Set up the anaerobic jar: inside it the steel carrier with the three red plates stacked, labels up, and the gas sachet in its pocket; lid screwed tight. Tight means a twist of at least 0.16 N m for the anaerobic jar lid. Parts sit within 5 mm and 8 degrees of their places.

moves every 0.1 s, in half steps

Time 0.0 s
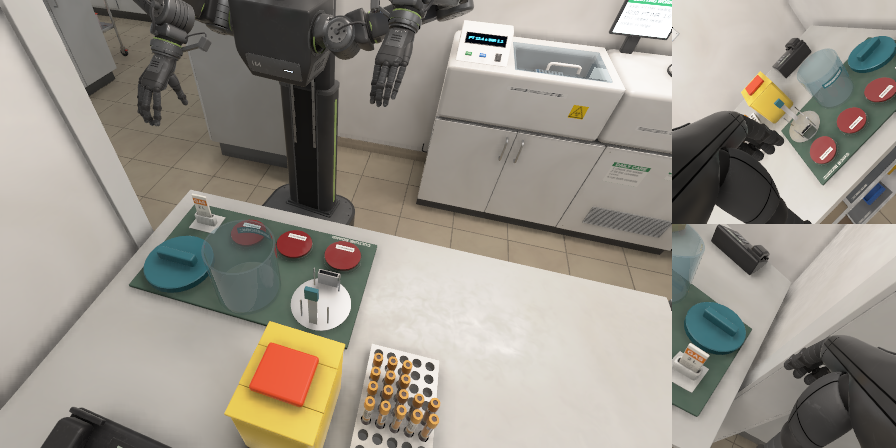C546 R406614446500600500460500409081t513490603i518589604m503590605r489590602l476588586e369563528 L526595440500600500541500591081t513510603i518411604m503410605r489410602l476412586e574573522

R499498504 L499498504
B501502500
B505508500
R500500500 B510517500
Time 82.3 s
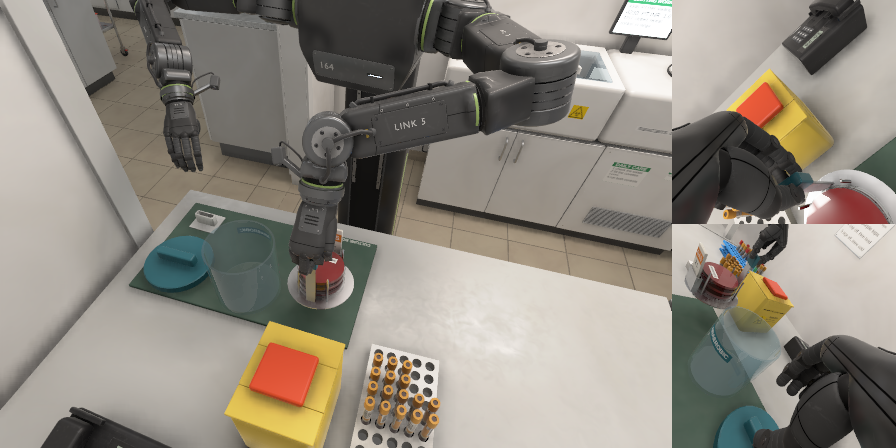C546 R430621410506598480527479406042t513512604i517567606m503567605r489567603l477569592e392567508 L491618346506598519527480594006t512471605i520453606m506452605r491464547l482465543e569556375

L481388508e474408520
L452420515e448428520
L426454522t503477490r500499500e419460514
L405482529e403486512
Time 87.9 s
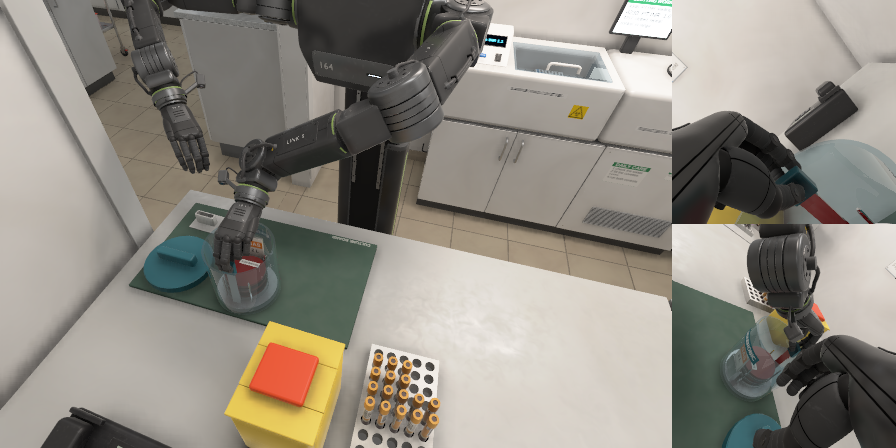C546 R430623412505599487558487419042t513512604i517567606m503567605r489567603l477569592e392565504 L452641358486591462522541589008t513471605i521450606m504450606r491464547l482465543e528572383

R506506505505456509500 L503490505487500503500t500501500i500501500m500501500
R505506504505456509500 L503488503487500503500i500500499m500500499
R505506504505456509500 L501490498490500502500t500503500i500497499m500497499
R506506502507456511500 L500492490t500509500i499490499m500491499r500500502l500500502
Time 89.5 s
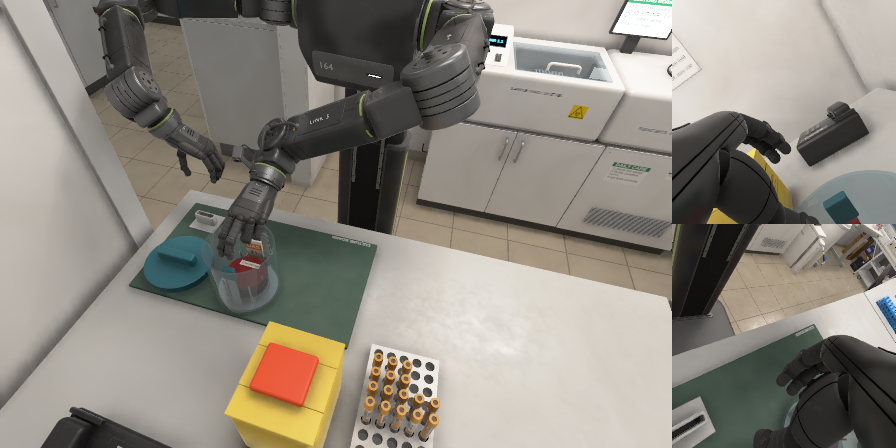C546 R429630410487599493598514514042t513512604i517567606m503567605r489567603l477569592e393562476 L459628359471589465520541589059t513496605i520425605m505425605r492466556l482467550e539563378

R499514489498456512500 L573496515529512534500
R497516487498458512500e514496454 L567506513529512534500
R496518486496458512500 L560514512529512534500
R494518485496458512500 L551526510529512534500
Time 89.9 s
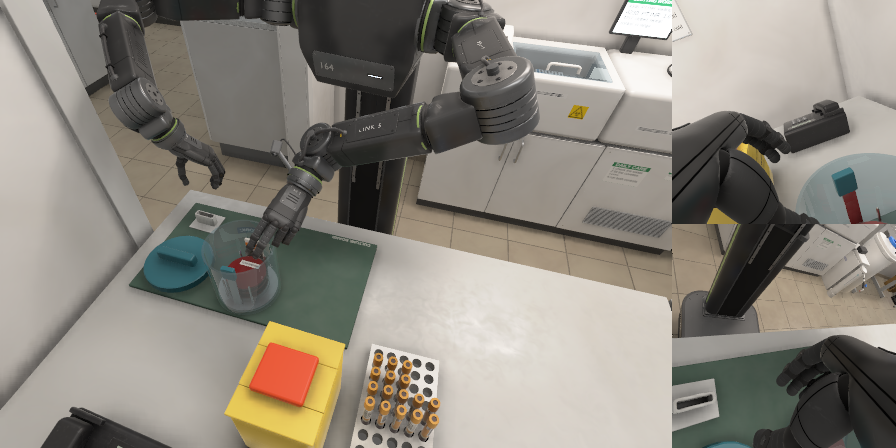C546 R428633408483598488591520536042t513512604i517567606m503567605r489567603l477569592e395561469 L469629362453586481519530593060t513497605i520424605m505424605r492466556l482467550e559565374

R495518483496456512500 L546534506529512534500
R494518482496456512500 L540544501529512534500
R491518480494456511500 L535550498529512534500e584576517
R489520478494458511500e519494461 L529556495528510535500e576584523
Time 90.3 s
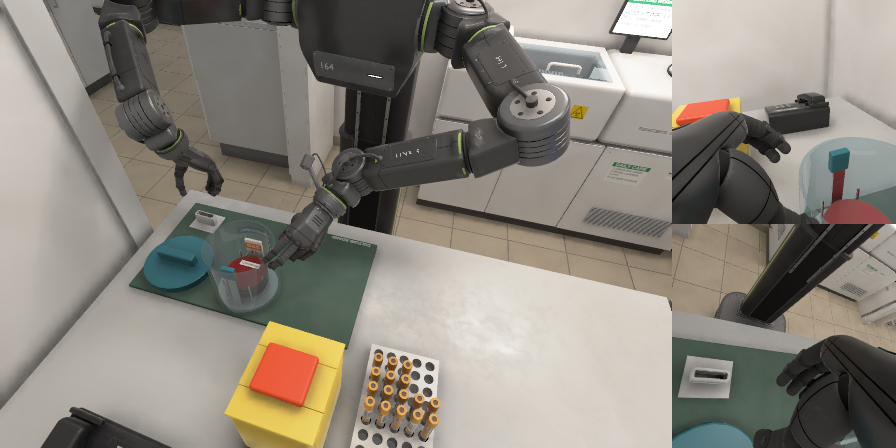C546 R426637404481596480575528560042t513512604i517567606m503567605r489567603l477569592e397562462 L475636363434575502521516596060t513497605i520424605m505424605r492466556l482467550e576575375

R489522476494458511500e521488458 L527562496528510535500e569598532
R486522473494458511500e521490458 L524566496528512535500e566606543
R483520471494456511500 L522566495528512533500e557614554
R478522467492456509500 L521558494523510529500e541602554
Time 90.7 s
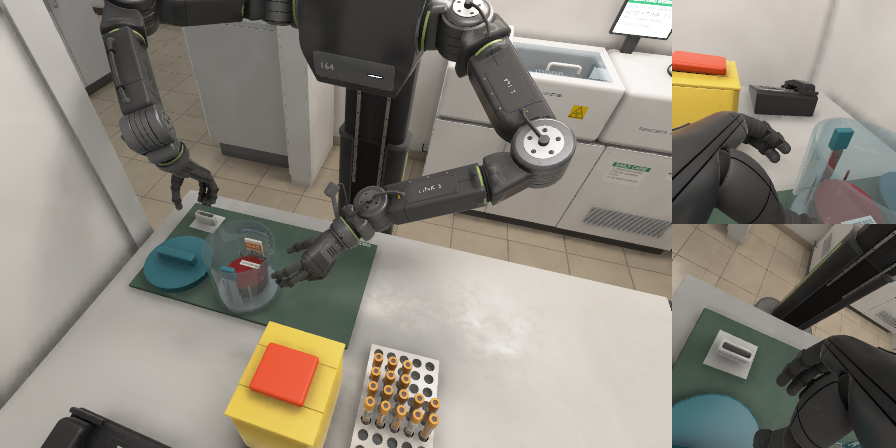C546 R424641398482594471554534577042t513512604i517567606m503567605r489567603l477569592e401561456 L478647362421558519526504596060t513497605i520424605m505424605r492466556l482467550e587593382

R475524461492458509500 L517546495518506522500e528584548
R466530450491458508500 L510528498512502514500
R460538442491460505500
R460550445492466504500
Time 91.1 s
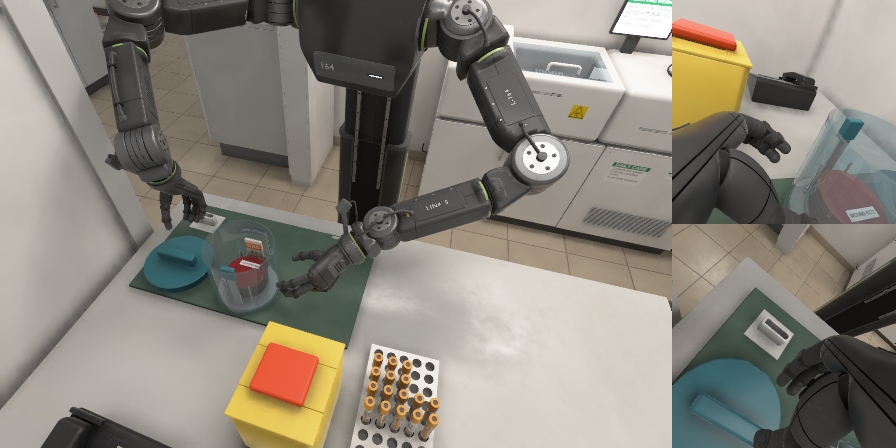C546 R418647389487592463532539586042t513512604i517567606m503567605r489567603l477569592e404564449 L480652362417550524528500596060t513497605i520424605m505424605r492466556l482467550e591603388

R467560458492474504500
R480556477495484503500
R492546491e516526480
R498526499
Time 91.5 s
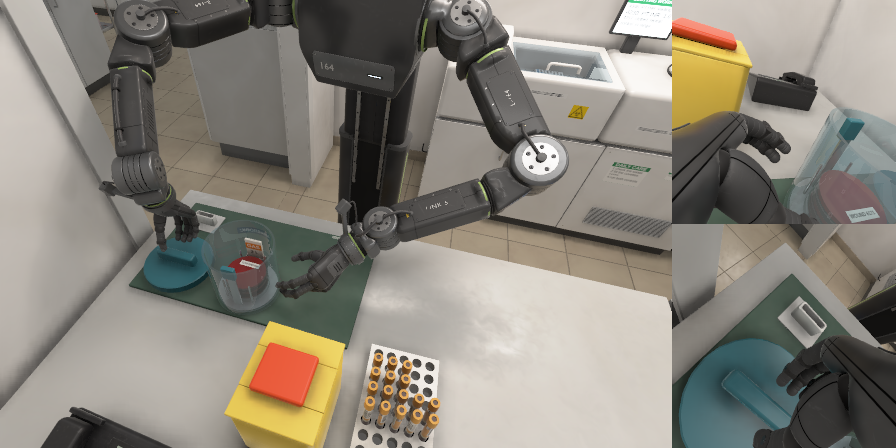C546 R414657384490591460523542588042t513512604i517567606m503567605r489567603l477569592e408571445 L480652362417550524527500596060t513497605i520424605m505424605r492466556l482467550e591604388

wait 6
R500498503 L500498503
hold
hold
Lt500501500i500498500
Lt500509499i499489497m500494499r500501504l500500501
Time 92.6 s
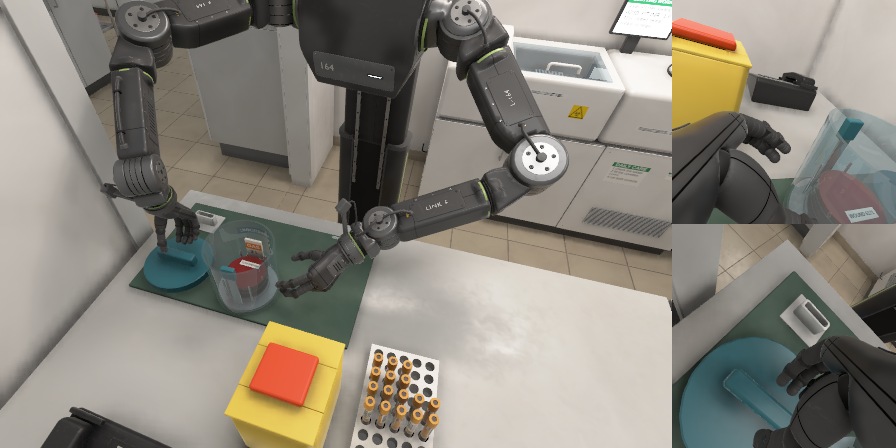C546 R414657384489591459523542588042t513512604i517567606m503567605r489567603l477569592e408572444 L480652362417550524527500596061t513497605i520424605m505424605r492466556l482467550e591604388

Lt499521495i498479492m499486496r499492525l501501512
Lt500528489i498472487m498472490r496461541l497483534
Lt499524486i498479489m498472487r498429527l493447532
Lt499514489i499487492r499438508l491430506
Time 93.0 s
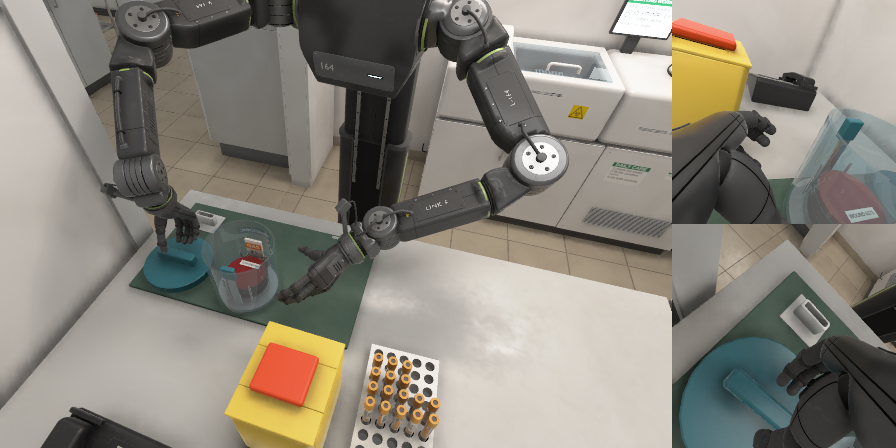C546 R414657384489591459523542588042t513512604i517567606m503567605r489567603l477569592e408572444 L480652362417550524527500596081t513522598i518399596m504402599r490445593l481461577e591604388

Lt500506494r501464493l495447485
Lt501502497r501484492l499477483
Li500499499m500499499r500492495l500494492
R499504502 L495504503l500497496
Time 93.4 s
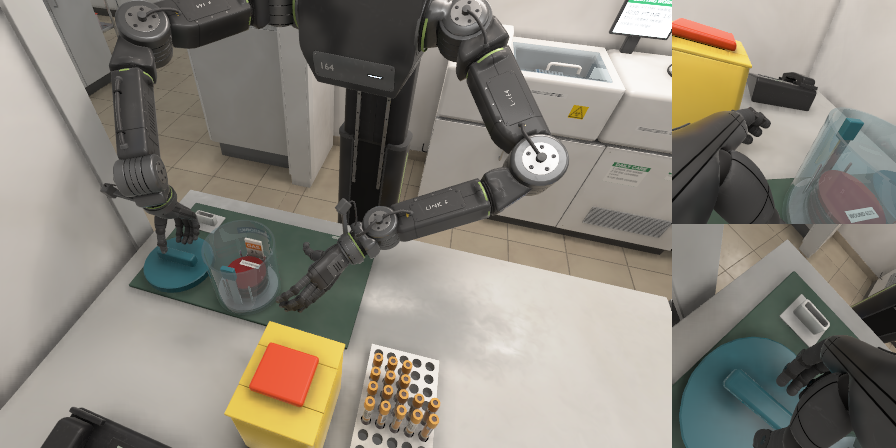C546 R414657384489591459523542588042t513512604i517567606m503567605r489567603l477569592e408572444 L480652362417550524527500596081t513531589i518390590m503390591r490390589l474397573e591604388

R499512502500502500500 L485512506e484522507
R499522502 L471524510
R500532500 L460534514
R500534500 L456534516
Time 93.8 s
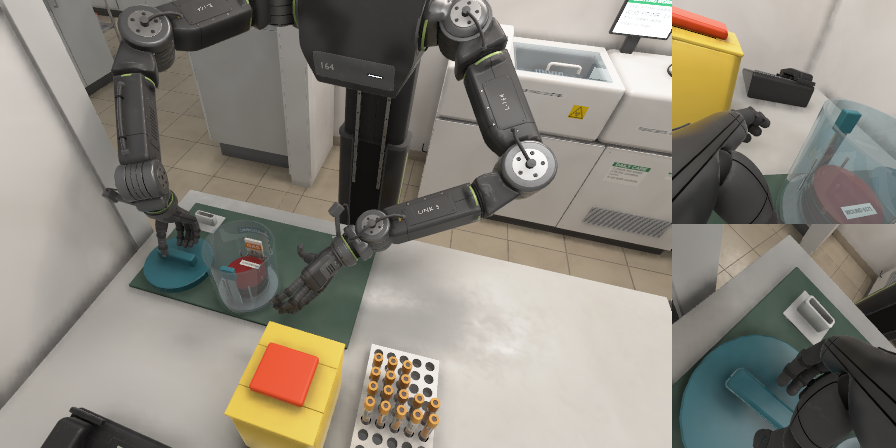C546 R414661384489591459524542587042t513512604i517567606m503567605r489567603l477569592e409574443 L475655363417550524528500596081t513531589i518390590m503389591r489389588l475396572e587609390

R500532503 L459528516e459538513
R500522503t500505501i500495500m500495500r500495500l500497500 L463516514e464528510
L469508513
Rt500505500i500494500m500494500r500494500l500497500 L471502510
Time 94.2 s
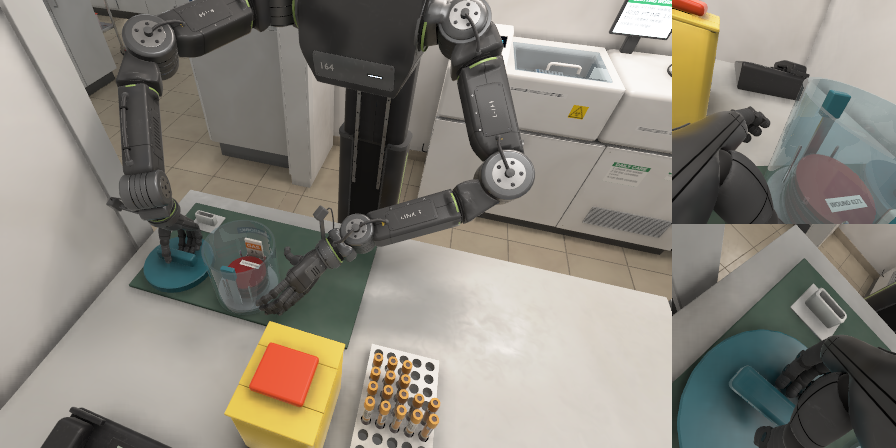C546 R414666383489591459524542587035t513515605i517563606m503563606r489564603l477567592e410577442 L468659365417550524528500596081t513531589i518390590m503389591r489389588l475396572e581614392

Rt500505500i500494500m500494500r500494500l500497500 L473500511
Rt500506500i500494500m500494500r500494500l500497500 L480500509
Ri501494500m500494500r500494500l500497500
Rt500505500i501498500m500499500r500494500l500496500 L497498503
